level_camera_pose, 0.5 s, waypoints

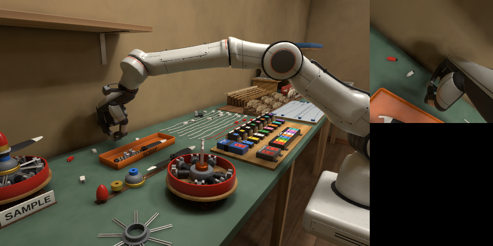R -257 308 815, 4 100 4, -81 1 58, 5, tips 24 47 154, 26 84 156, 9 63 90, -14 59 81, -31 59 73. Base. Camera 334, 0 29 96, 100 -1 0
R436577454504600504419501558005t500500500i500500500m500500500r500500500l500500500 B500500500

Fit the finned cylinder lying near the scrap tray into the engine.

R437574453504600504418501557000t501506498i501494497m500501500r499501499l500500499 B500499500
